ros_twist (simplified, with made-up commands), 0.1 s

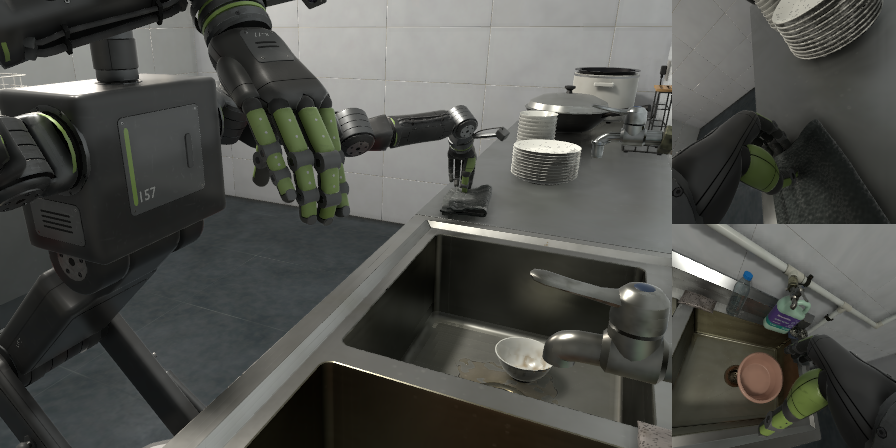R 460 -208 1109, 0 0 -100, 91 -42 0, 96, tips 15 -12 123, 21 106 124, 4 106 125, -13 107 122, -28 104 102. L 374 822 818, 0 0 -100, 13 -99 0, 27, tips 15 -26 124, 21 -68 125, 4 -68 125, -13 -69 121, -28 -71 109. Camera 702 -600 1248, -43 83 -35, 89 45 -1

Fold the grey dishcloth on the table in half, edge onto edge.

right_twist: {linear: {x: 0.000, y: 0.000, z: 0.000}, angular: {x: 0.00, y: 0.00, z: 0.00}}
right_gripper: {position: 0.096}
right_thumb: {thumb_x: 0.000, thumb_y: 0.000, thumb_z: 0.000}
right_index: {index_x: 0.000, index_y: 0.000, index_z: 0.000}
right_middle: {middle_x: 0.000, middle_y: 0.000, middle_z: 0.000}
right_ring: {ring_x: 0.000, ring_y: 0.000, ring_z: 0.000}
right_little: {little_x: 0.000, little_y: 0.000, little_z: 0.000}
left_twist: {linear: {x: -0.002, y: 0.002, z: -0.003}, angular: {x: 0.00, y: 0.00, z: 0.00}}
left_gripper: {position: 0.027}
left_thumb: {thumb_x: -0.001, thumb_y: -0.023, thumb_z: -0.001}
left_index: {index_x: 0.000, index_y: 0.033, index_z: 0.000}
left_middle: {middle_x: 0.000, middle_y: 0.025, middle_z: 0.000}
left_ring: {ring_x: 0.000, ring_y: 0.020, ring_z: 0.000}
left_little: {little_x: 0.000, little_y: 0.024, little_z: 0.000}
